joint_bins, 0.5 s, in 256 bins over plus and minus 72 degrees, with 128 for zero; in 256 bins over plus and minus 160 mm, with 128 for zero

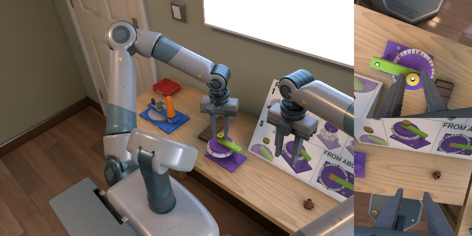R joints 130 27 -97 110 -53 90 -104, 463 -79 199, 0 0 -100, 7 -100 0, 42. L joints -31 147 42 123 -51 64 92, 462 202 108, 0 0 -100, -53 85 0, 33. Torso joints 477. Camera -167 -434 944, 44 64 -63, 76 -64 -11

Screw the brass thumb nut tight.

128 128 128 128 128 128 128 83 127 127 129 128 127 129 217 66 128
